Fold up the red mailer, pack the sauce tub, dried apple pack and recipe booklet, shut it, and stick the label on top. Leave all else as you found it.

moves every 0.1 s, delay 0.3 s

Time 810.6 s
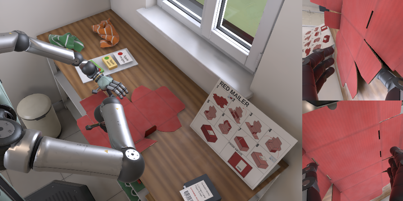C550 R452771440497596528455474585126t500419643i523578644m500579644r477578644e480683353 L457781496574546451462589525073t500546645i523455647m500455647r477455647e340702515

R514532511489492498500 Lt500501500
R508530505494496498500
R502522500
R500512498 Lt500501499
hold
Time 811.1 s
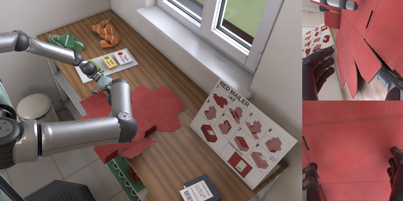C550 R460787447499600501438498579126t500419643i523578644m500579644r477578644e473686380 L457781496574546450462589525073t500546645i523455647m500455647r477455647e340702515

Rt500501500
L500499499
R500502498t500502500
R500505498m500499500
R500507498
R500508498m500498501
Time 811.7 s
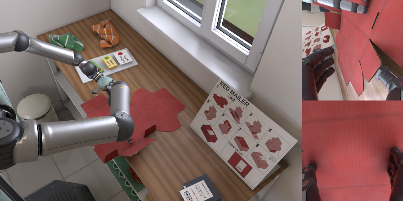C550 R460790447500600501438499579126t500419642i523579644m500579644r477579644e472687381 L457781496574546450462589525074t500547644i523455647m500455647r477455647e340702515

R500509498t500507503i500497501m500496502r500498501 Lt500499501
R500509497t500513506i500494502m500493503r500495502
Rt500520508i500491504m500489504r500491504
Rt500521508i500490504m500489504
Rt500520508i500491504 Lt500499500
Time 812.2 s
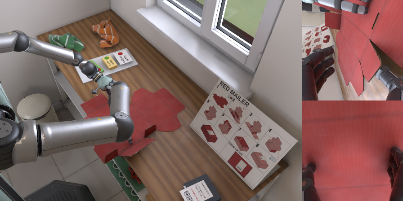C550 R460790448500600502438498579126t500418641i523578644m500579644r477578644e471687381 L456780496574546451462589525074t500547645i523455647m500455647r477455647e341702515

R498510495t500517507i500493503m500491504r500493503
R489510489500503501500t500516506m500493503r500494502 Lt500498500
R483511485500504501500t500513506i500495503m500494503r500495502
R486511486t500511505i500496502m500496502r500497501 Lt500499500
R491511490t500509504i500497501m500497501r500498501
Rt500507503i500497501m500498501
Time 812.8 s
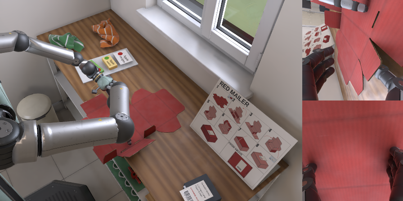C550 R457790446500600502441498580126t500419642i523578644m500578645r477577645e472688379 L457781496574546450462589525073t500546645i523455647m500455647r477455647e341702515

Rt500505503i500498501r500499501
Rt500504503i500499501m500499501 L502495497500501500500
Rt500504502r500499500 L508483491501505500500
R494512492m500499500 L515474483502507501500
Rt500503501 L520476474
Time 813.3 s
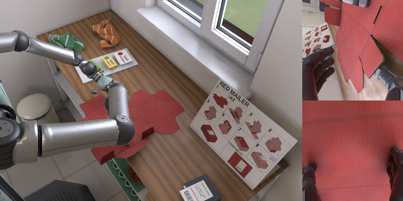C550 R457790445500600502441499581126t500418642i523578644m500578644r477578645e472688378 L457780496574546450462589525073t500546645i523455647m500455647r477455647e341702515

Ri500499500r500500501 L522484469
Rt500505503i500498501r500499501 L523498467e520506492
Rt500508504i500497502m500497502r500497502 L521510469e525510488
R495512493r500497501 L516518476
Rt500507503i500497501r500498501 L511518484
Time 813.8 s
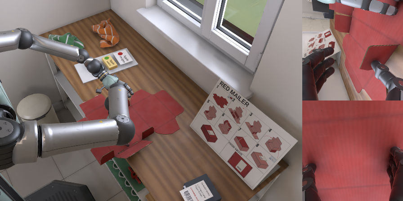C550 R457790445500600502441498581126t500418641i523579644m500578644r477578644e472688378 L467772483570547447463588529074t500547645i523455647m500455647r477455647e349700515

Rt500505503i500498501m500498501 L505513491t500499499
Rt500504502r500499500 L501501497
Ri500499500m500499500 L497481503500500500500
Rt500504502 L490464507t500502500
L475459510
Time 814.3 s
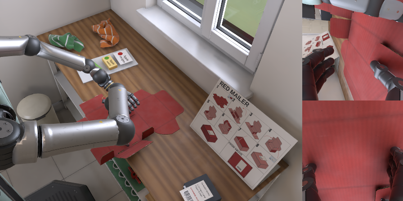C550 R457790445500600502441498581126t500418642i523578644m500578644r477578644e472688378 L472778475570547446463588529071t500544644i523455647m500455647r477455647e355705510

Rt500506503i500498501m500498501 L460462511
Rt500509504i500496502m500496502r500497502 L446473508500499500500
Rt500512505i500495502m500495502r500495502 L439487502500498500500e441482512
L436501494499496500500e442485505
Rt500511505r500496502 L437510488499495499500e445489498
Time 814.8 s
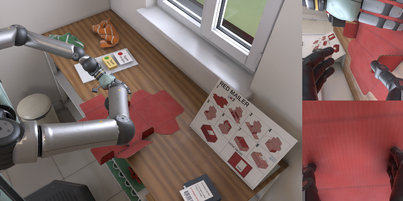C550 R457790445500600502441499581126t500418641i523579644m500578644r477578644e472688378 L456760480570548447462588529073t500546644i523455647m500455647r477455647e334695520

Rr500496502 L436515485500494499500e448489494
Rt500512505m500495502 L437517485500493500500e454487493
L441522485499494500500
Rt500511505 L449529487499496500500
Rm500496502 L462539488500497500500
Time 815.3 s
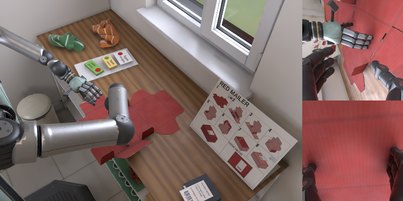C550 R456790445500600502441498581126t500418641i523578644m500578644r477577644e472689378 L420765475576547455459588525073t500546644i523455647m500455647r477455647e304687519

L478543488
Rt500510505 L493537482500499500500
Ri500496502r500497501 L505523478
Rt500509504 L513505474500501500500
Rt500508504i500497502m500497501r500498501 L517487476500503500500
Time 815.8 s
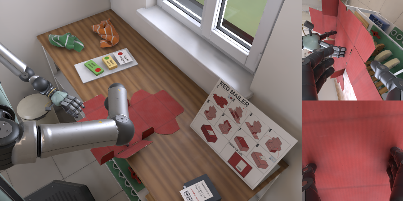C550 R456790445500600502441499581126t500418641i523578644m500578644r477577644e472689378 L403784468578547459459588522073t500546644i523455647m500455647r477455647e299693515

L515472482501505500500
L513464486501505500500
Rt500507503i500497501m500498501 L515467481500503500500t500500501e508492507
Rt500506503i500498501r500498501 L519477474
L522490468t500498501
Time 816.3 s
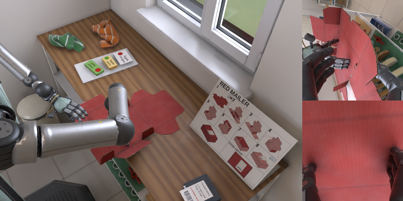C550 R456790445500600502441499581126t500418642i523578644m500578644r477578644e472689378 L410777457576547455460588525074t500548644i523455647m500455647r477455647e302695515

Rt500507503i500497501 L523503467t500497500
L519514474t500496500
Rm500497501 L513518482
Rt500509504i500496502m500496502r500497501 L506512491
Rt500513506i500494503m500494503r500495502 L501504497
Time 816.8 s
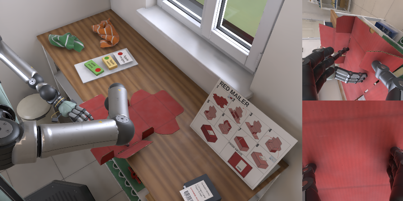C550 R456790445500600502441499581126t500418641i523578644m500578644r477578644e472688378 L421774442575547454460588525074t500547645i523455647m500455647r477455647e312703513

Rt500515506i500493503m500493503r500494502
hold
Rt500513505i500494502m500494502r500495502
Rt500512505i500495502m500495502r500496502 Lt500501500
L502504498
Rt500513506r500495502 L503510496500500501500t500502500
L502503497
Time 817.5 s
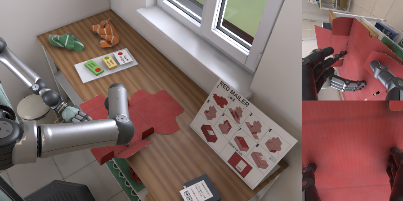C550 R456790445500600502441498581126t500418641i523578644m500578644r477577644e472688378 L423777440575547454460588525071t500545645i523455647m500455647r477455647e313706511

Rt500512505 L499489500t500502500
L493473501500498500500t500502500
L486462499500494500500t500503500
L477474491500489500500t500506500i500496500m500496500r500496500
L470500482500485499500t500508500i500492500m500492500r500493500e477511485
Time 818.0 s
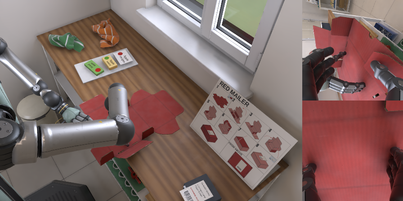C550 R456790445500600502441499581126t500418641i523578644m500578644r477577644e472688379 L423776440575548454460588525072t500546645i523455647m500455647r477455647e312705512

L476526483500485499500t500510500i500490500m500490500r500490500
L488544491500488500500t500511500i500489500m500489500r500489500
L505540500500493500500t500512500i500489500m500489500r500488500
L520524506500496500500t500511500i500489500m500489500r500489500
R495513493 L528507510499499501500t500509500i500491500m500491500r500491500
